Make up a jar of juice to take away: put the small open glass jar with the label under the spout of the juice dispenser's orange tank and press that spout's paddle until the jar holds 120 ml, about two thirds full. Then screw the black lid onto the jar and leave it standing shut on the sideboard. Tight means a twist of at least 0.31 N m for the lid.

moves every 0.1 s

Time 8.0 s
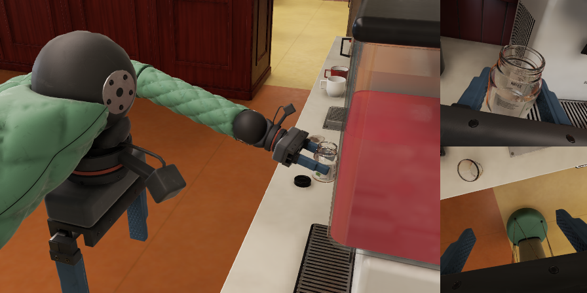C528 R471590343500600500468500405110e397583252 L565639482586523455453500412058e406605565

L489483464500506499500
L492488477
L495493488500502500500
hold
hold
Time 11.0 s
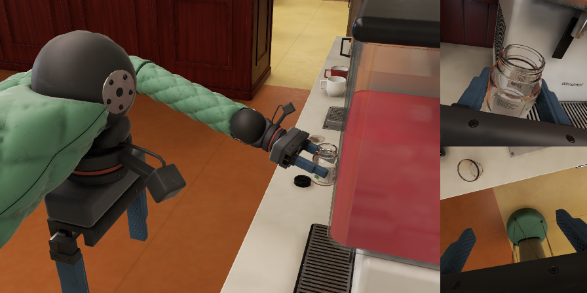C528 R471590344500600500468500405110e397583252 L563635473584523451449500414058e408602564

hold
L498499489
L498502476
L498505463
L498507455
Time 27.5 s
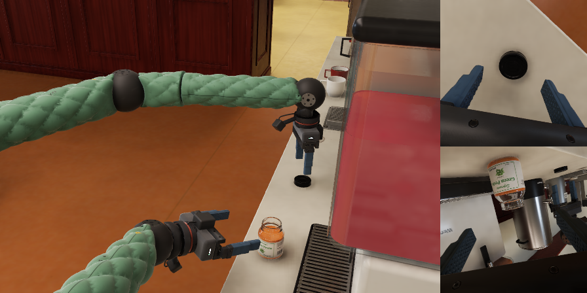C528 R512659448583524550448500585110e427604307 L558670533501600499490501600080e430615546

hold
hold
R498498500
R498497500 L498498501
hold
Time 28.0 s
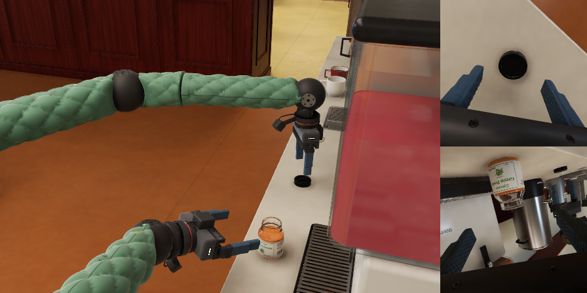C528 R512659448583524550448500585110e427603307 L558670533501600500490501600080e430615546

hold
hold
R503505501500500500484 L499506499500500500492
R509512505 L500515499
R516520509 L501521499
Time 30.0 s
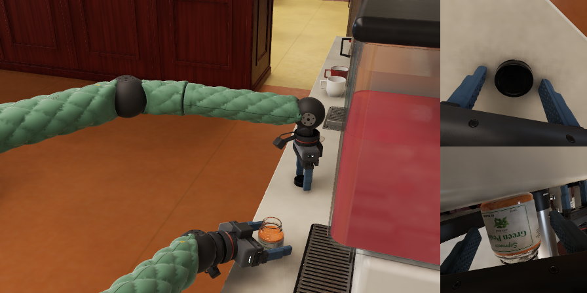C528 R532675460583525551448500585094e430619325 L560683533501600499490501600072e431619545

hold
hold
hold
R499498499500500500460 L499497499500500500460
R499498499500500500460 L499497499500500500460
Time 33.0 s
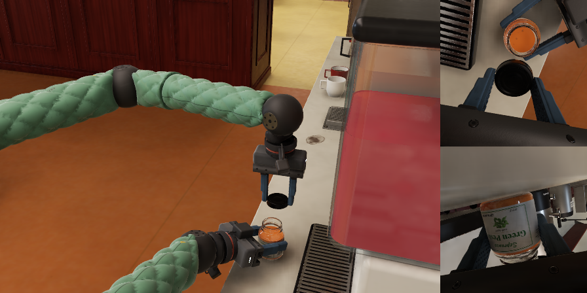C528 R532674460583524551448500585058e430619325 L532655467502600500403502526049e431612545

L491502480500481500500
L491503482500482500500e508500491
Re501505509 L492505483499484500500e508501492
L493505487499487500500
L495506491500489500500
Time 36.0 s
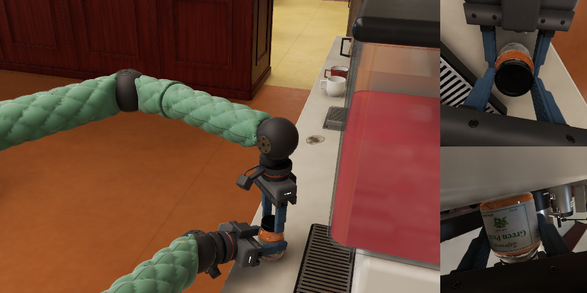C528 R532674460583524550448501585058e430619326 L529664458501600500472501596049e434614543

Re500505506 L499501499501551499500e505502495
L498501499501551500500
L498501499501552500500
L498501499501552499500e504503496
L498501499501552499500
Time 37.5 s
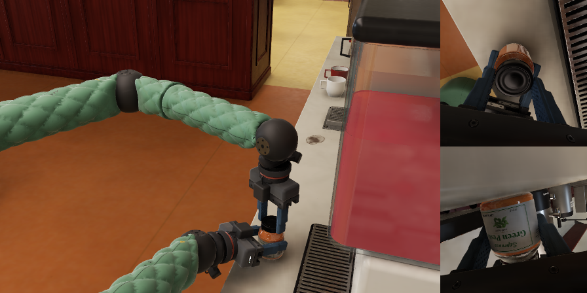C528 R532674460583524550448501585058e430619326 L528664458500600500552500415049e434614542

L499501501500550499500
L499501500500543499500
L499501500500535499500
L499501500500520499500
hold
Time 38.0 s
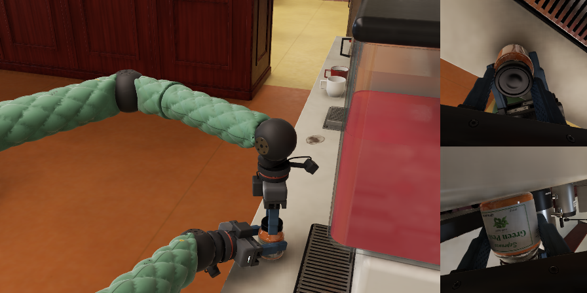C528 R532674460584524548450500587058e430619327 L529664458501600500499500400050e433614543

L498500500500505500500
hold
hold
R498498499501497500534 L498500500501503500523
hold
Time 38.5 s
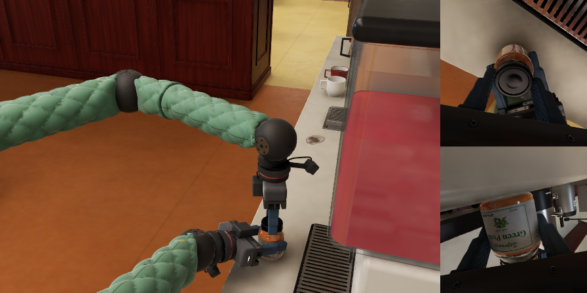C528 R532674460584524549450500587058e430619326 L529664458501600500498500400049e433614543

hold
hold
hold
hold
R497498499 L498496499
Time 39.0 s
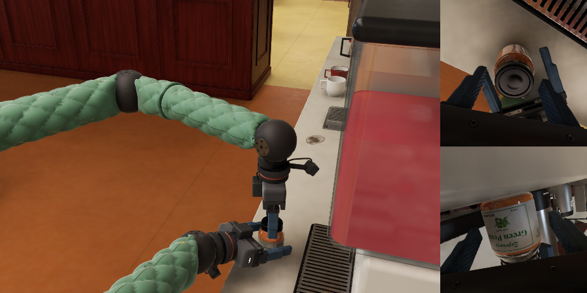C528 R532674460583524551448500585092e430619325 L528665458501600500495500400072e433614543

R491497495 L498489499
R482495489 L498480500
R471491481 L497468504e502490497
R464488478 L495460509
R462485477 L492459516
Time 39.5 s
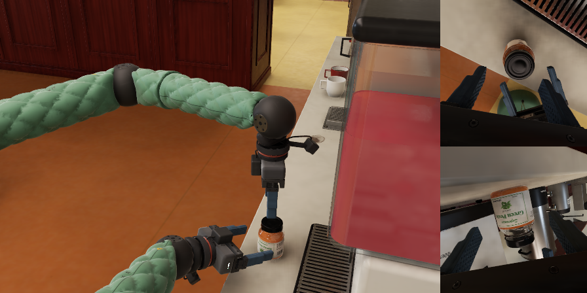C528 R519671451583524551448500585092e429616314 L527650461502600500495500400072e432610544

R465483479 L491466521
R473486485e497487486 L493475519
R482490490e498491492 L495483513
R491494495e499498497 L498492506
Re501503503 Le505500495
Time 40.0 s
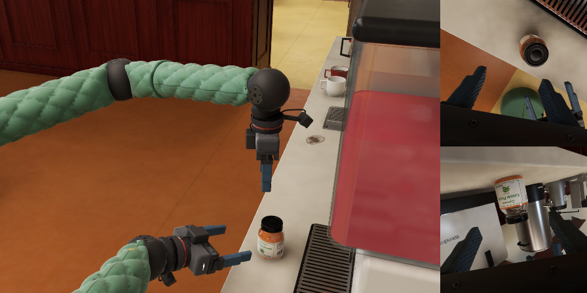C528 R509666446583524551448500585092e427609304 L525641469501600500495500400072e428608548

L499498498500500500500
R499497499
hold
hold
L498498500
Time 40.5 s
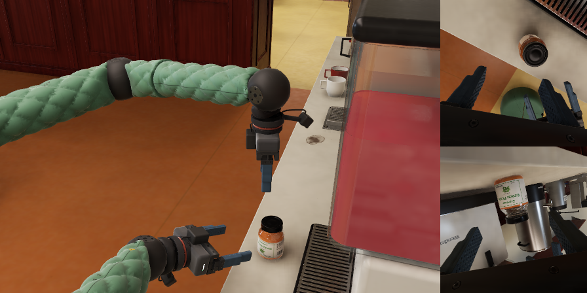C528 R509666445583524551448500585092e427609304 L525641468501600500495500400072e428607548

R498497500 L498498500
hold
hold
hold
hold
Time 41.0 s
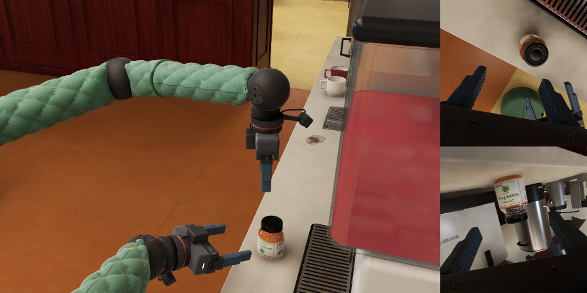C528 R509665446583524551448500585092e427609304 L525641469501600500495500400072e428607548

hold
hold
hold
hold
hold
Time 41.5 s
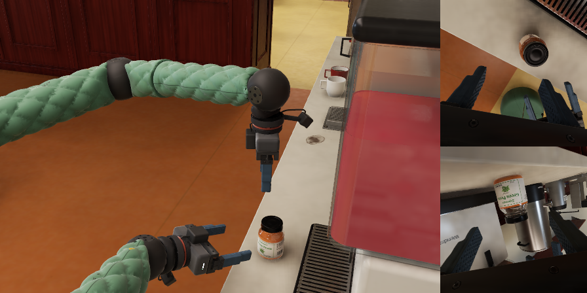C528 R509665446583524551448500585092e427609304 L525641469501600500495500400072e428607548

hold
hold
hold
hold
hold
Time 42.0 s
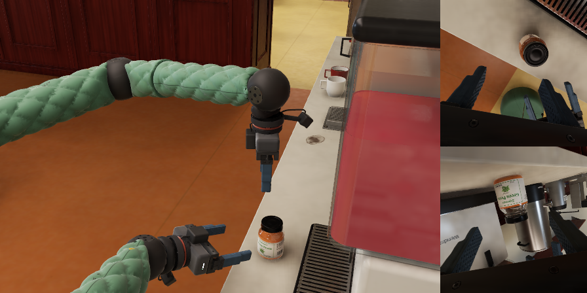C528 R509665446583524551448500585092e427609304 L525641469501600500495500400072e428607548

done
